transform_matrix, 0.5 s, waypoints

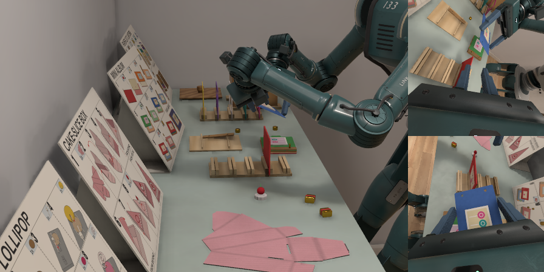R 418 -27 138, 25 70 -67, 89 10 44, 93. L 462 144 185, -24 -75 -62, -88 -10 46, 26. Base. Camera 644 1780 597, -3 -96 -29, -100 3 -2
right matrix: -0.369 0.894 0.254 0.418 0.711 0.096 0.696 -0.027 0.598 0.438 -0.671 0.138; gripper: 0.093
left matrix: 0.405 -0.881 -0.243 0.462 -0.657 -0.096 -0.748 0.144 0.636 0.463 -0.617 0.185; gripper: 0.026
base: 0.000 0.000 0.000

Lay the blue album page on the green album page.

right matrix: -0.061 0.995 0.084 0.391 0.756 -0.009 0.654 -0.068 0.652 0.104 -0.752 0.083; gripper: 0.090
left matrix: 0.093 -0.993 -0.066 0.445 -0.705 -0.019 -0.709 0.205 0.703 0.113 -0.703 0.155
